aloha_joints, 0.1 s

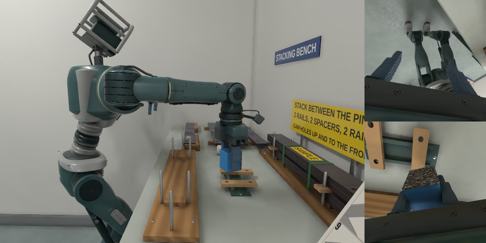R joints 83 116 -87 104 -87 86 4, 226 -594 94, 1 1 -100, -28 -96 -2, 44. L joints 115 57 -119 90 -50 89 -161, 431 283 154, -30 -34 -89, -6 -93 37, 86. Torso joints 391. Base. Camera -279 -1074 335, 56 81 -16, 82 -57 -1
[2.003, 0.990, -2.078, 1.564, -0.881, 1.551, -2.802, 0.78, 1.451, 2.017, -1.518, 1.814, -1.518, 1.498, 0.076, 0.40, 0.391, 0.000, 0.000, 0.000]

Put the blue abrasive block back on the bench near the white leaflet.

[2.000, 0.990, -2.079, 1.564, -0.882, 1.549, -2.803, 0.78, 1.473, 2.002, -1.576, 1.627, -1.530, 1.467, -0.135, 0.31, 0.392, 0.000, 0.000, 0.000]
